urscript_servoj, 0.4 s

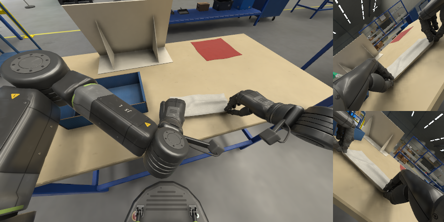R joints 33 86 -20 140 48 -42 45, 470 -246 20, 35 15 -93, 85 36 38, 0, tips 15 37 125, 22 49 125, 4 47 125, -12 47 121, -27 49 109. L joints 112 11 -99 133 33 -105 111, 441 -42 21, 40 -6 -91, -90 14 -41, 0, tips 15 -39 125, 23 -49 125, 4 -48 126, -12 -47 122, -28 -49 109. Torso joints 118. Base. Head 0 39. Camera 213 -2 373, 57 0 -82, 0 -100 0
servoj([0.5834, 1.5038, -0.3437, 2.4485, 0.8461, -0.7348, 0.7876]) # right
rq_move(255) # right
set_thumb([0.015, 0.037, 0.125]) # right
set_index([0.022, 0.049, 0.125]) # right
set_middle([0.004, 0.047, 0.125]) # right
set_ring([-0.012, 0.047, 0.121]) # right
set_little([-0.027, 0.049, 0.109]) # right
servoj([1.9538, 0.1862, -1.7280, 2.3268, 0.5695, -1.8319, 1.9299]) # left
rq_move(255) # left
set_thumb([0.015, -0.039, 0.125]) # left
set_index([0.023, -0.049, 0.125]) # left
set_middle([0.004, -0.048, 0.126]) # left
set_ring([-0.012, -0.047, 0.122]) # left
set_little([-0.028, -0.049, 0.109]) # left
set_torso([0.118])
set_base([0.000, 0.000, 0.0000])
set_head([0.0001, 0.6816])

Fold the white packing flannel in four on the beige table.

servoj([0.6599, 1.4530, -0.3316, 2.4357, 0.9457, -0.8234, 0.7065]) # right
set_thumb([0.019, 0.067, 0.111]) # right
set_index([0.019, 0.032, 0.118]) # right
set_middle([0.005, 0.040, 0.121]) # right
set_little([-0.028, 0.049, 0.109]) # right
servoj([1.9740, 0.1993, -1.6806, 2.3215, 0.6247, -1.8251, 1.8976]) # left
set_thumb([0.019, -0.069, 0.110]) # left
set_index([0.019, -0.032, 0.117]) # left
set_middle([0.005, -0.040, 0.120]) # left
set_base([0.000, 0.000, 0.0001])
